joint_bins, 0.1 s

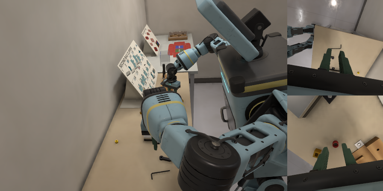R joints 103 83 -121 95 -93 60 133, 354 -544 45, 0 0 -100, 87 -50 0, 36. L joints 129 49 -107 123 -73 84 -19, 366 204 291, 0 0 -100, 100 1 0, 21. Torso joints 499. Base. Camera 282 757 851, 18 -84 -52, -98 -15 -11

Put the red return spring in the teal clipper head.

124 124 127 125 126 123 131 83 128 128 128 128 128 128 128 48 128 128 128 128
